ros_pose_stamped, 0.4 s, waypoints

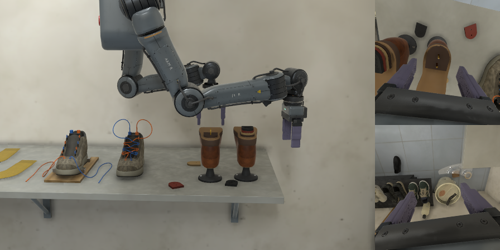R 541 -183 254, 0 0 -100, 0 100 0, 94. L 312 158 247, 0 -1 -100, -99 14 0, 85. Base. Camera 54 -1762 672, 8 97 -22, 100 -8 0
right_pose: {position: {x: 0.5411, y: -0.1827, z: 0.2542}, orientation: {x: 0.000, y: -1.000, z: 0.000, w: 0.000}}
right_gripper: {position: 0.0940}
left_pose: {position: {x: 0.3123, y: 0.1585, z: 0.2466}, orientation: {x: 0.657, y: -0.754, z: 0.003, w: 0.001}}
left_gripper: {position: 0.0847}
base: {forward: 0.0000, left: 0.0000, turn_left: 0.000}

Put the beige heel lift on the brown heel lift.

right_pose: {position: {x: 0.5413, y: -0.1827, z: 0.2544}, orientation: {x: 0.000, y: -1.000, z: 0.000, w: 0.000}}
left_pose: {position: {x: 0.3121, y: 0.1574, z: 0.2501}, orientation: {x: 0.657, y: -0.754, z: 0.003, w: 0.001}}
base: {forward: -0.0002, left: -0.0003, turn_left: 0.001}
